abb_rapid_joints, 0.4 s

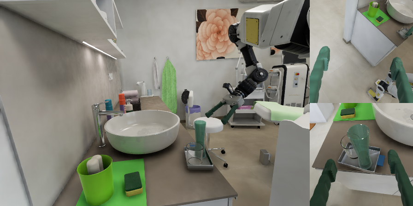R joints 43 110 -123 133 62 11 -126, 239 -522 946, 80 20 -56, 24 -97 0, 105. L joints 117 123 -53 130 -60 54 -94, 323 459 1273, 51 -64 -58, -74 -67 9, 124. Torso joints 458. Camera 627 198 1220, -9 -97 -22, -99 11 -7
T_ROB_R: MoveAbsJ [43.3,110.2,-122.6,132.6,62.0,10.6,-125.7], vmax, fine, tool0;
T_ROB_R: g_MoveTo 105.5;
T_ROB_L: MoveAbsJ [117.1,122.9,-53.3,129.7,-59.7,53.6,-94.0], vmax, fine, tool0;
T_ROB_L: g_MoveTo 124.0;
Set_torso [458.1];

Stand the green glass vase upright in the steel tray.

T_ROB_R: MoveAbsJ [42.2,112.7,-121.3,133.9,59.8,11.0,-125.6], vmax, fine, tool0;
T_ROB_L: MoveAbsJ [117.1,122.9,-53.3,129.6,-59.7,53.6,-94.0], vmax, fine, tool0;
